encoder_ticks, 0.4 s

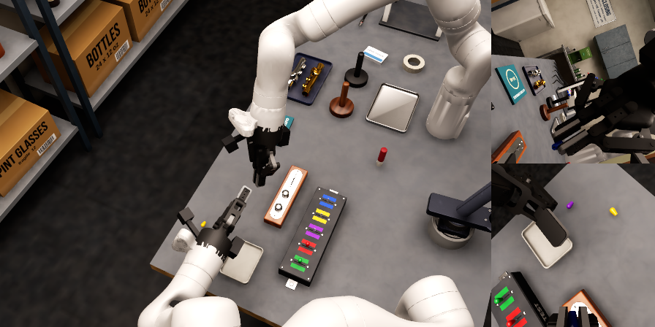R joints 45 36 11 87 -33 50 26, 457 103 172, -2 37 -93, 68 -68 -28, 8. L joints -34 66 -23 98 -54 81 85, 477 183 176, -10 -99 -2, -35 1 94, 85. Camera 244 704 1143, 22 -53 -82, -94 -35 -2
2562,2458,2178,3034,1671,2615,2346,8,1657,2797,1790,3163,1433,2973,3011,85

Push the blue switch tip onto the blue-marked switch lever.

2593,2504,2222,2972,1698,2769,2166,0,1657,2796,1790,3163,1432,2972,3011,85
